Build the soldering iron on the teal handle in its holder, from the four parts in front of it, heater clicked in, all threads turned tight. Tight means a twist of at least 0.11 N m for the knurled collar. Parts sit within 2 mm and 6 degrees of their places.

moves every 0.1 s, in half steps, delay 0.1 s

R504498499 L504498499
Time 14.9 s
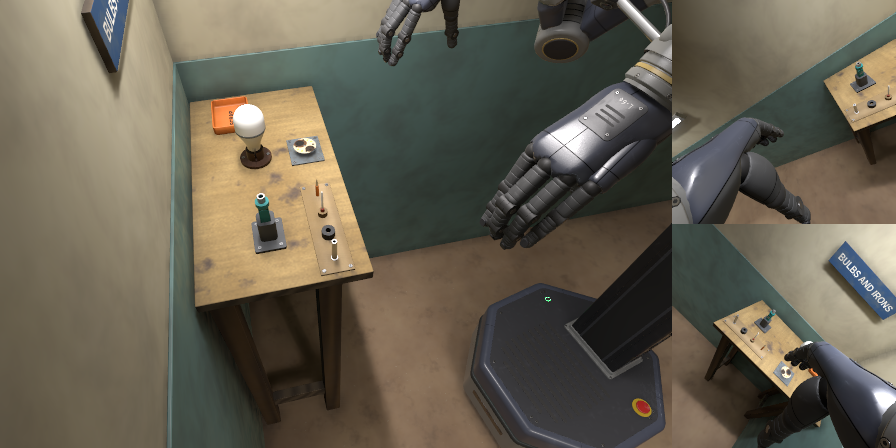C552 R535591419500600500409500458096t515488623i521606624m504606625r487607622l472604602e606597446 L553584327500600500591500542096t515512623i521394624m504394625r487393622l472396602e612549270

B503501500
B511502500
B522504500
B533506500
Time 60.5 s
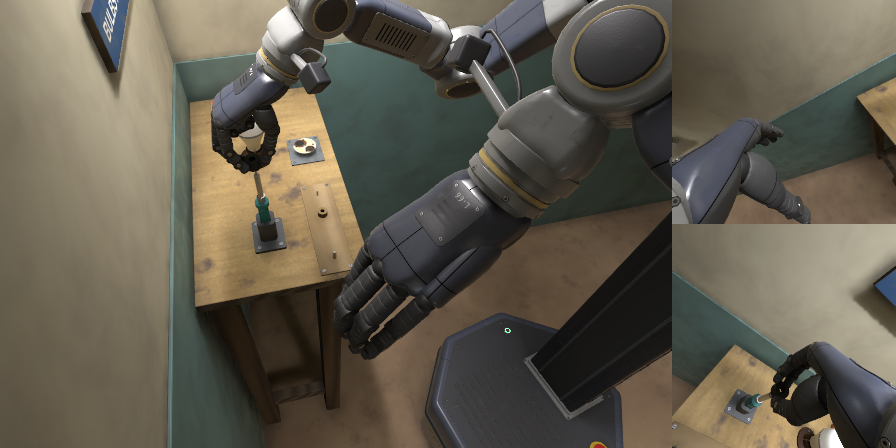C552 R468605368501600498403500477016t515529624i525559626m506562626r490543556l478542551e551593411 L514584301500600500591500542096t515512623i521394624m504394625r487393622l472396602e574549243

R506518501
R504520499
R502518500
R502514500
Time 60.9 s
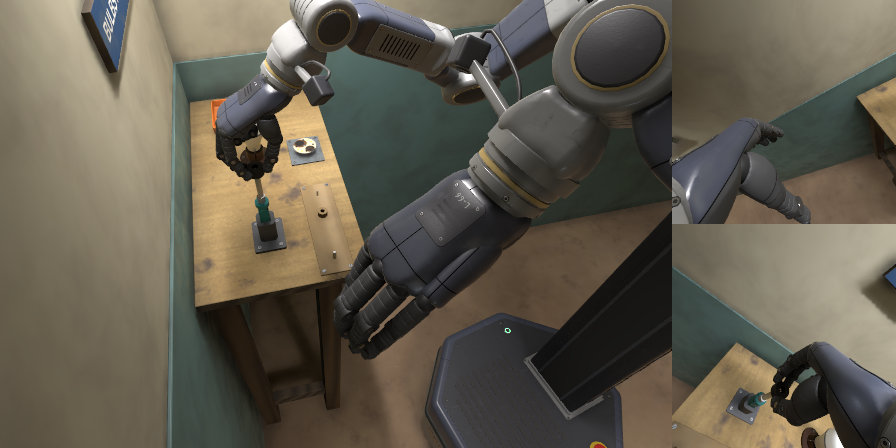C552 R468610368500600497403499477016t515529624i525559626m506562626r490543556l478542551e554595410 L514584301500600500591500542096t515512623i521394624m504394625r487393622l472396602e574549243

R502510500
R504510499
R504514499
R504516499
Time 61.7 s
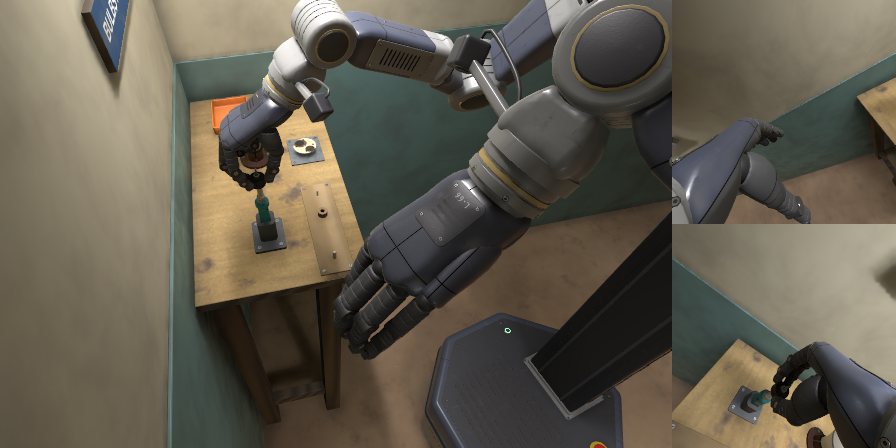C552 R468615368500600497403499477016t515529624i525559626m506562626r490543556l478542551e556598409 L514584300500600500591500542096t515512623i521394624m504394625r487393622l472396602e574549243

hold
Ri498494498m500495497
hold
R504498499
hold
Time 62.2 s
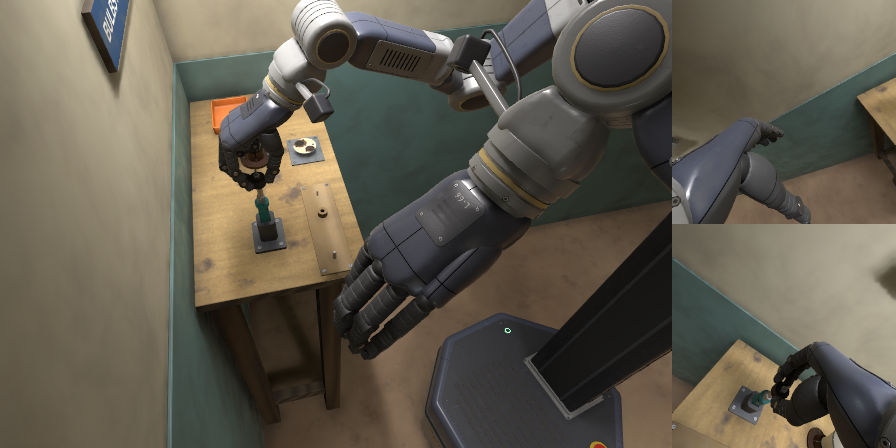C552 R468615368500600497403499477016t515529624i524559626m506561625r490543556l478542551e556598409 L514584300500600500591500542096t515512623i521394624m504394625r487393622l472396602e574549243

hold
hold
R503508497504500501500
R503516497506500501500
R502520498
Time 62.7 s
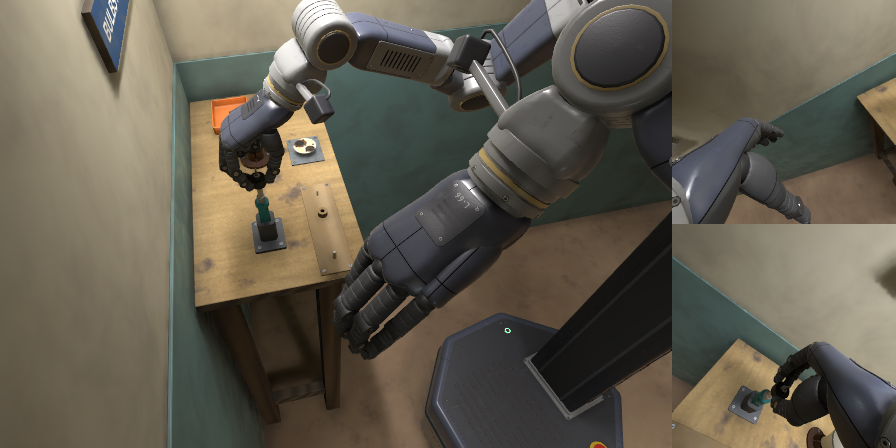C552 R469616368500600498403499477016t515529624i524559626m506561625r490543556l478542551e556598408 L514584301500600500591500542096t515512623i521394624m504394625r487393622l472396602e574549243

R502518500502494500500
R504512499502460500500
R504506499500424500500e487474534
R504502501498408500500
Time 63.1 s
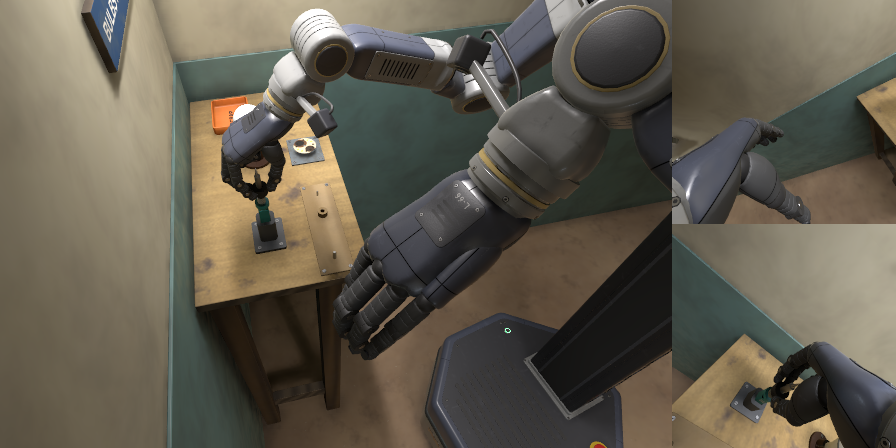C552 R469620367501600501406501465016t515529624i524559626m506561625r490543556l478542551e557598409 L514584300500600500591500542096t515512623i521394624m504394625r487393622l472396602e574549243

R504502501498404500500
R502500500498404502500
R502500500500404502500
R504500499500404500500
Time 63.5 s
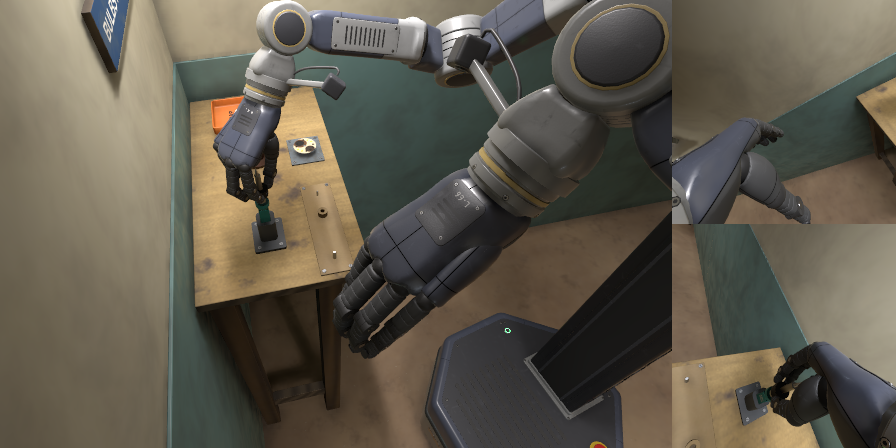C552 R469621368500600500452500412016t515529624i524559626m506561625r490543556l478542551e549589415 L514584301500600500591500542096t515512623i521394624m504394625r487393622l472396602e574549243

R504500499500404500500
R504500499500404500500t500510498m501496499
R504502499498410500500
R504502499498444502500
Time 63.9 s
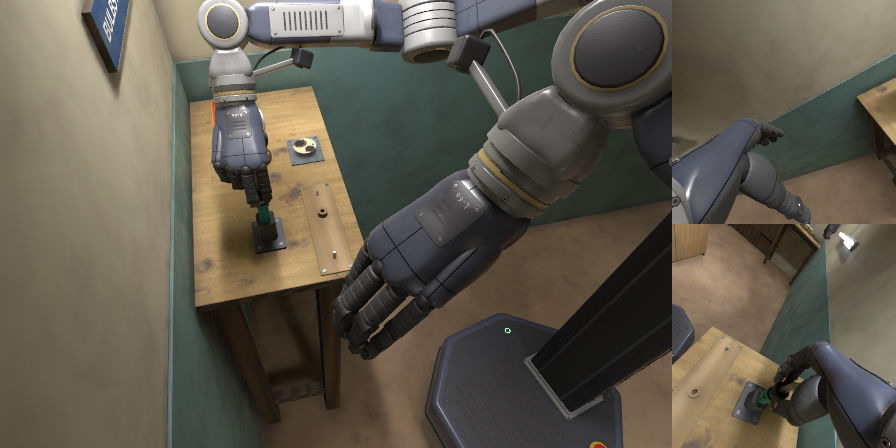C552 R469622368500600501523500403016t515529624i524559626m506561625r490543556l478542551e533575409 L514584300500600500591500542096t515512623i521394624m504394625r487393622l472396602e574549243

R504502499
R504502501
R504502501
hold
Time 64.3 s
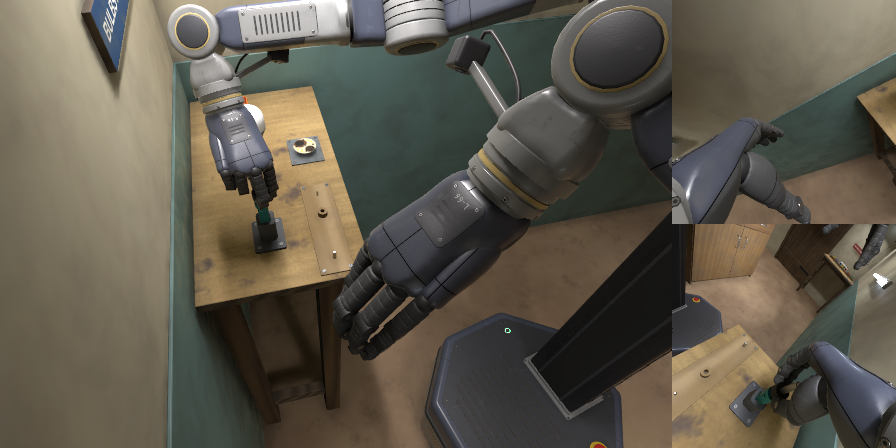C552 R469622368500600500546500411017t514529625i524559626m507562625r490543556l478542551e528570404 L514584300500600500591500542096t515512623i521394624m504394625r487393622l472396602e574549243

hold
R502502500500520500500
R502502500500542500500e528528533
R502502502502570500500
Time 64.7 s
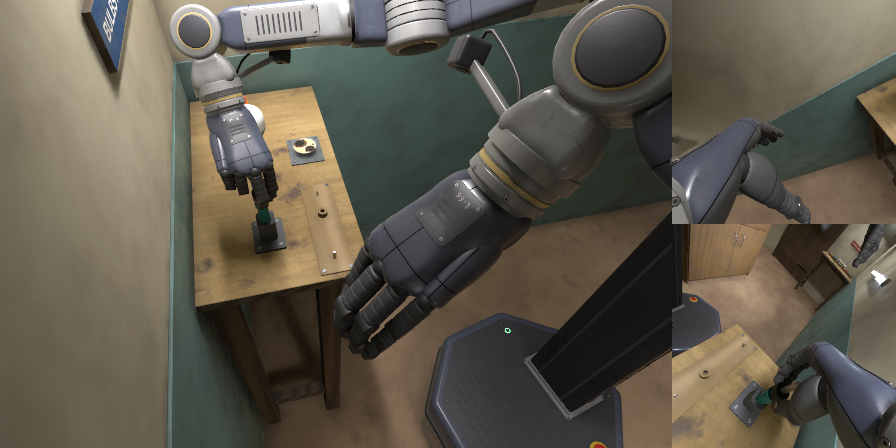C552 R469622368500600500541500409017t514529625i524559625m507562625r490543556l478542551e529572405 L514584300500600500591500542096t515512623i521394624m504394625r487393622l472396602e574549243

R502502502500594500500
R504502501498606500500
R502502502500608500500t503511497m499495498
R502502500500608500500e571556505
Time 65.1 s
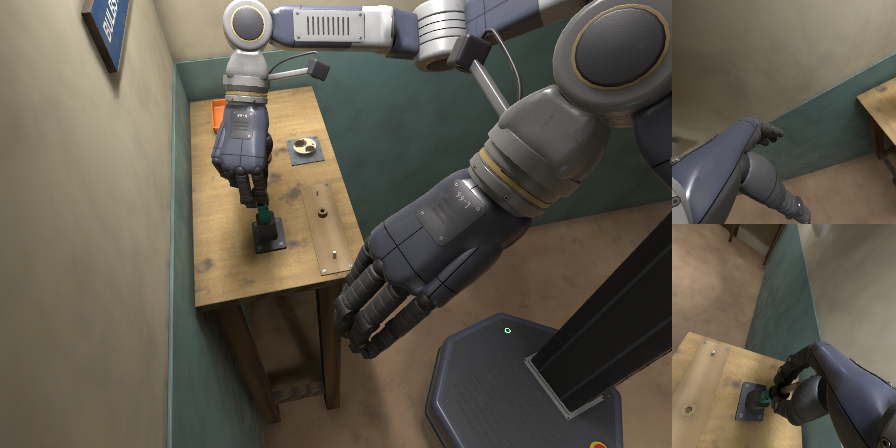C552 R469623368500600500479500402016t513529624i524559625m507562625r490543556l478542551e544585414 L514584301500600500591500542096t515512623i521394624m504394625r487393622l472396602e574549243

R502502500500608500500
R502500500500606500500
R502500500500606500500
R502502500500608502500
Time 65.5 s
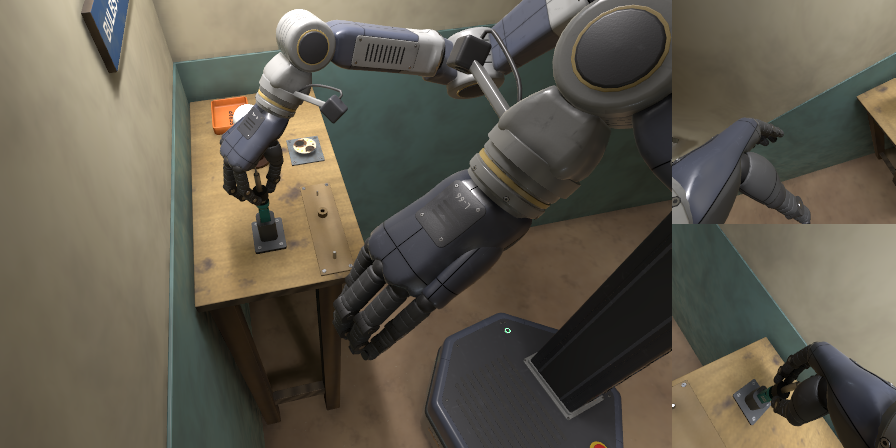C552 R469623368501600500415501447016t514530624i524559626m506562625r490543556l478542551e557596412 L514584300500600500591500542096t515512623i521394624m504394625r487393622l472396602e574549243

R502502500500608502500
R504500501500608500500e469502454
R504502501500608500500
R502502502502608500500
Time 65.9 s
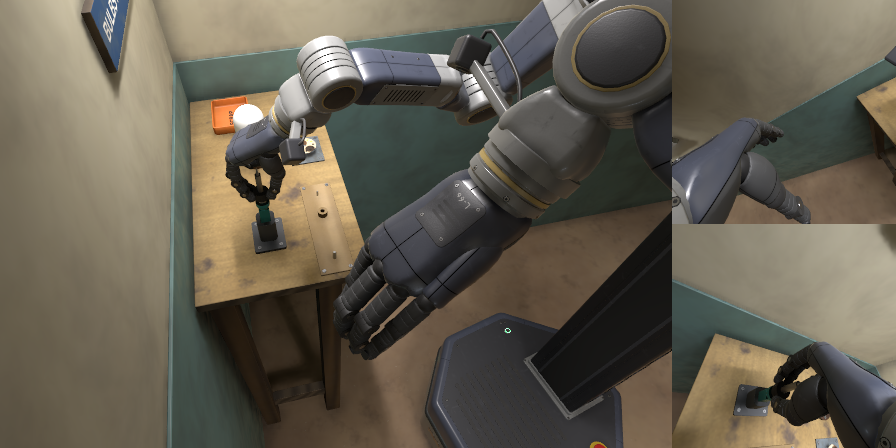C552 R469623368500600499403500524016t515530624i524559626m506562625r490543556l478542551e556600402 L514584300500600500591500542096t515512623i521394624m504394625r487393622l472396602e574549243

R502502502502608500500e431468440
R502502500502608500500
R504500499500600500500
R504500499500562500500
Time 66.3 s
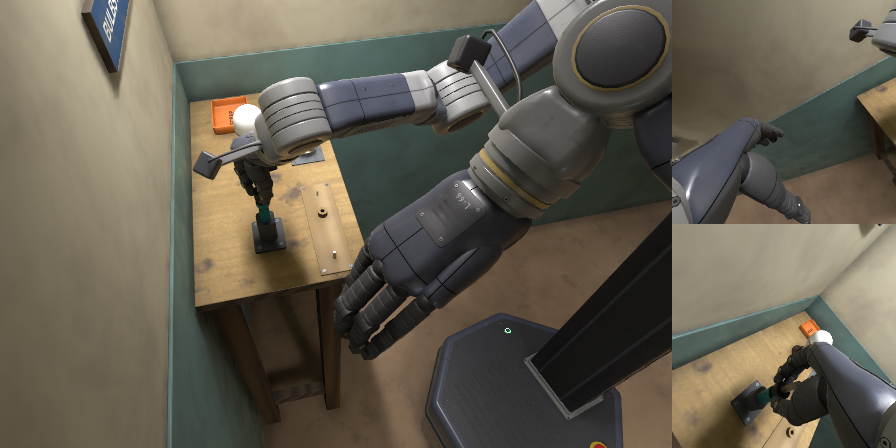C552 R468623368500600500451500587016t515529624i524559626m506562625r490543556l478542551e542594390 L514584300500600500591500542096t515512623i521394624m504394625r487393622l472396602e574549243

hold
hold
R504500499500500500500
R504500499
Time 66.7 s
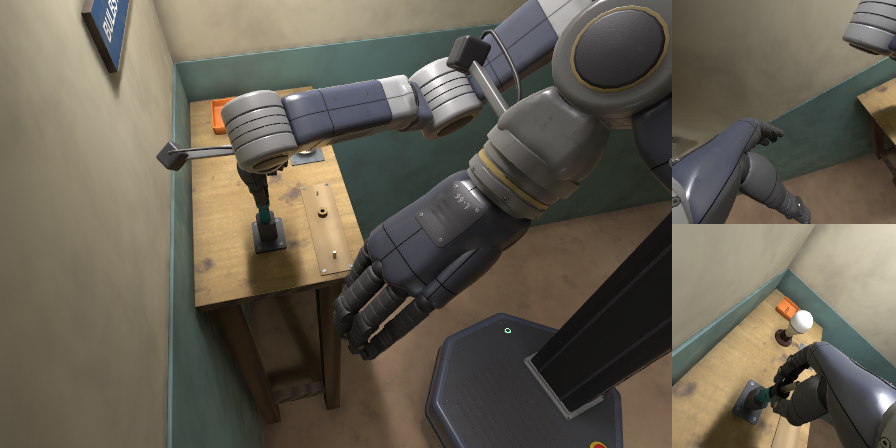C552 R468623368500600500476500597016t515529624i524559626m506562625r490543556l478542551e538591384 L514584300500600500591500542096t515512623i521394624m504394625r487393622l472396602e574549243

Rt501507499i499496499m500496499
R504500499500496500500t500503500i500499500m500499500
R504500499500486500500t500499500i500501500m500501500
R502502500500452500500t500498500i500502500m500502500
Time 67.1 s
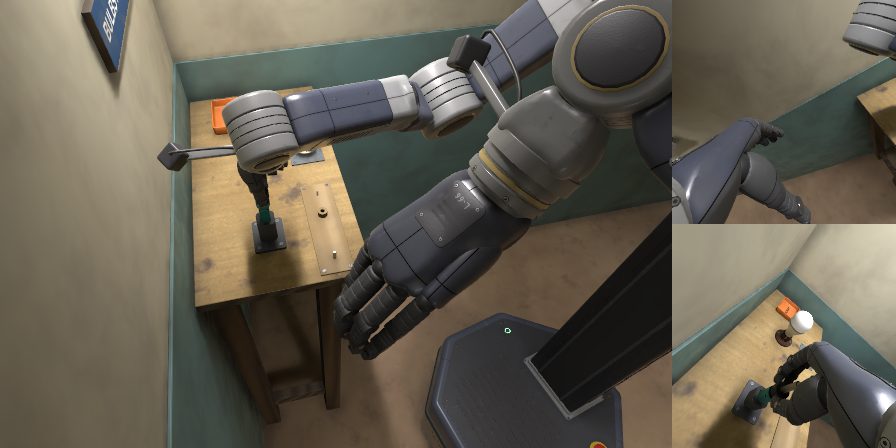C552 R468623368500600500474500597017t515529625i524560626m506563625r490543556l478542551e538591384 L514584300500600500591500542096t515512623i521394624m504394625r487393622l472396602e574549243

R502502502500420500500t500497500i500503500m500503500e543528556
R504498501500406500500t500496500i500504500m500504500
R504496499500402500500t500496500i500507500m500504500r500500503l501498502
R504498499500402500500t500499500r500499504l500499502e555522553
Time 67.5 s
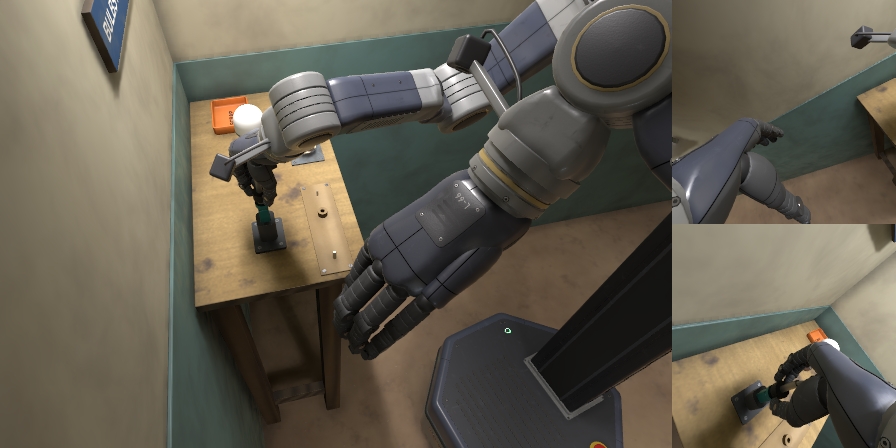C552 R468623368501600500424500565025t515525625i524564626m506566625r490543556l478542551e547597394 L514584300500600500591500542096t515512623i521394624m504394625r487393622l472396602e574549243

R504498499500402500500r500498507l501498506
R502498500498402502500r500499504l500499503
R502498500498402502500r500500504l501498504
R502498502500402500500r500500502l500499503e502482547
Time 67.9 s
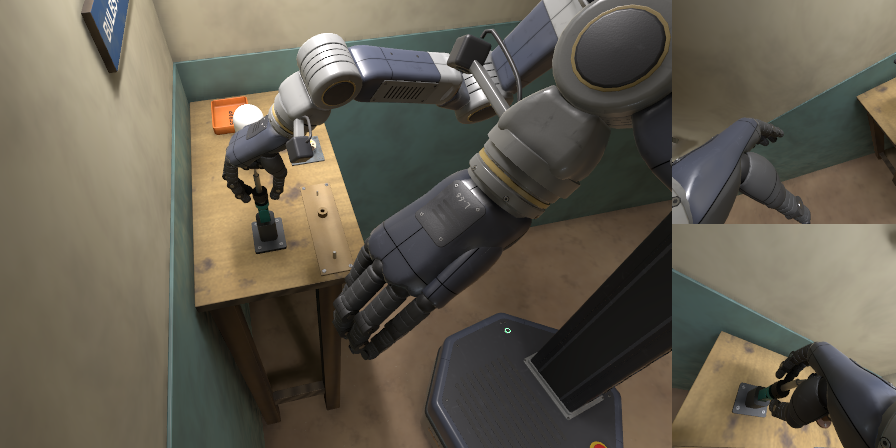C552 R469623368500600500400500497029t515525625i524568626m506568625r490541562l479540556e558600404 L514584300500600500591500542096t515512623i521394624m504394625r487393622l472396602e574549243

R502496502500402500500r500500502
R502496502500404500500r500500502
R502498500498404500500r500500502l500500501
R502498500498402500500
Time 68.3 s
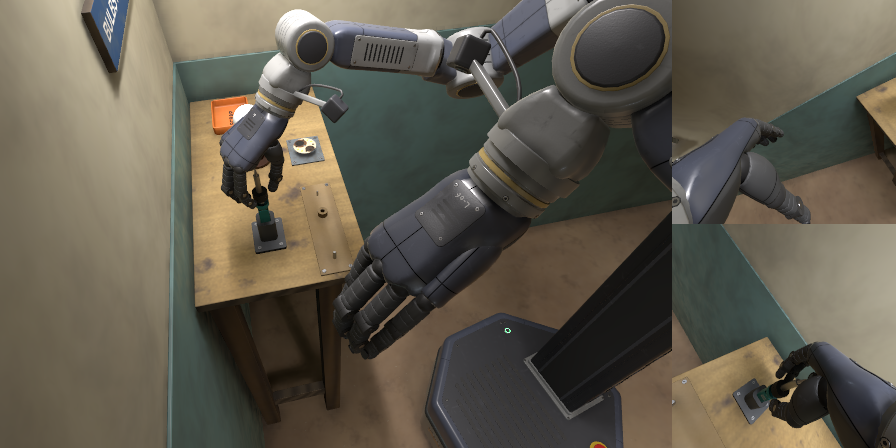C552 R469623368500600501428501430028t515525625i524569626m506568625r490541565l478539559e556595413 L514584301500600500591500542096t515512623i521394624m504394625r487393622l472396602e574549243

R502496500500402500500r500499501
R504496499500402500500
R503498497500402500500
R503498497500402500500
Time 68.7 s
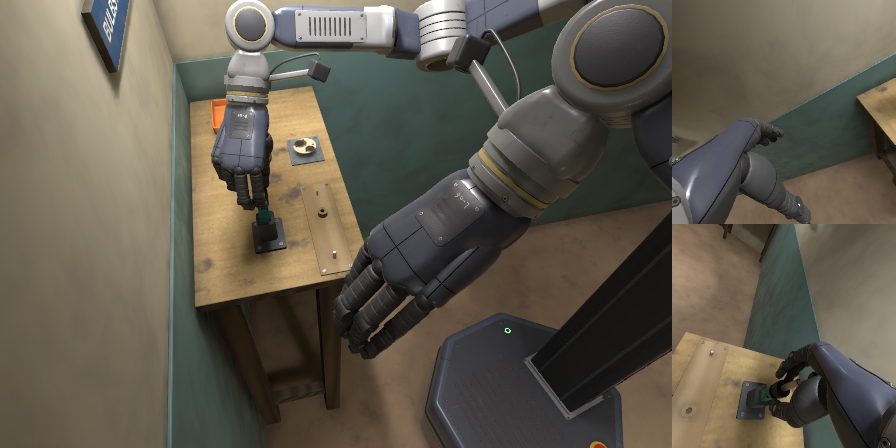C552 R469623368500600500495501400028t515525625i524569626m506568625r490540566l478539559e542583414 L514584301500600500591500542096t515512623i521394624m504394625r487393622l472396602e574549243

R504496499498408500500
R504496499498444500500
R504496499500480502500
hold
